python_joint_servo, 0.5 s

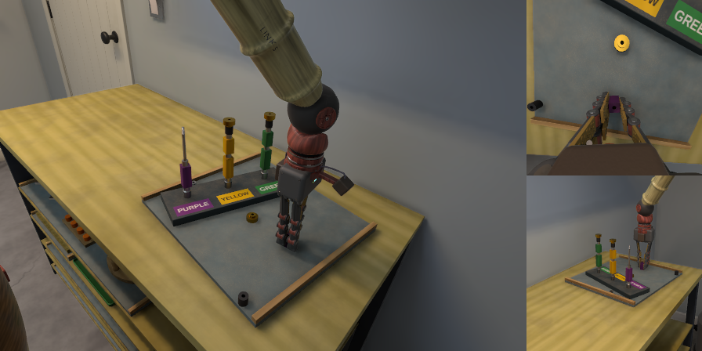R joints 35 35 41 64 0 40 -123, 568 -380 40, 0 0 -100, 100 -5 0, 19. Torso joints 322. Base. Camera 107 -547 496, 74 40 -54, 51 -85 8
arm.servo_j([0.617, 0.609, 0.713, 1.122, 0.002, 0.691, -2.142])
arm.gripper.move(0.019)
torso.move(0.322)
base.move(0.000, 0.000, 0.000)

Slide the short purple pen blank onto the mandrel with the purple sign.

arm.servo_j([0.551, 0.399, 0.727, 1.279, 0.002, 0.730, -2.021])
arm.gripper.move(0.014)
